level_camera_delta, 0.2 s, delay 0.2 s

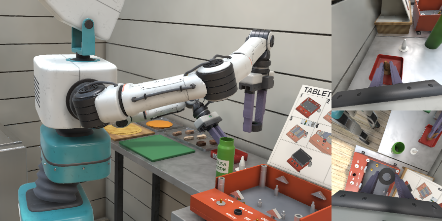R 279 333 1195, 0 100 0, 66 0 75, 56. L 275 531 1544, 60 67 -43, -59 0 -81, 21. Base. Camera 572, 1 24 97, 100 -4 0

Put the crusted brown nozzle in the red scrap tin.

R500500500500500500494 L500509500500500500531
